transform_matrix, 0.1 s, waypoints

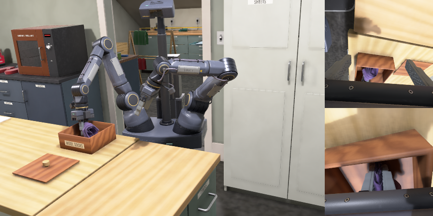R 361 -340 40, 23 9 -97, -90 40 -18, 12. L 420 3 197, 5 -45 -89, 100 -6 8, 110. Base. Camera 1786 465 671, -92 -25 -31, -24 97 -6
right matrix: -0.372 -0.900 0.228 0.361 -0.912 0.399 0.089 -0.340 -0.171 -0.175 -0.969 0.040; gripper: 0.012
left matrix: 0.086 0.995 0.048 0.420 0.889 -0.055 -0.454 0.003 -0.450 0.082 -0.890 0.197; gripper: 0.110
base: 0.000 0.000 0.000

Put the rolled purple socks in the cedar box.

right matrix: -0.374 -0.899 0.229 0.360 -0.911 0.402 0.092 -0.338 -0.175 -0.175 -0.969 0.038; gripper: 0.050
left matrix: 0.079 0.996 0.039 0.420 0.887 -0.053 -0.458 0.003 -0.454 0.071 -0.888 0.197
